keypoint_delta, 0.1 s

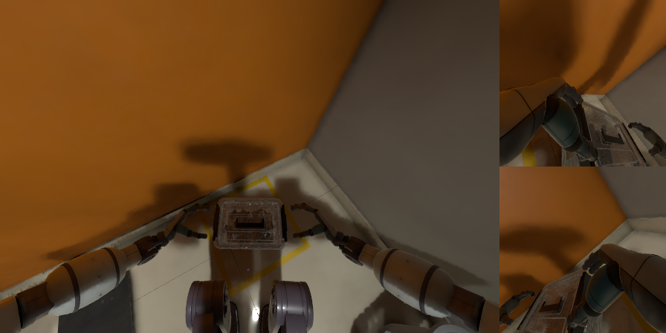R 213 798 139, -95 30 3, 4 5 100, 105, tips 22 -5 154, 30 121 155, 6 120 155. L -208 797 135, 96 29 1, 3 -7 -100, 105, tips 21 4 153, 30 -121 155, 6 -120 155. Base. Head 0 62. Camera 998, 0 88 47, 100 0 0

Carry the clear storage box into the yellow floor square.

R500477500500500505499500496t500500500i500499500m500500500 L500477500500499504501499495t500500500i500501500m500500500
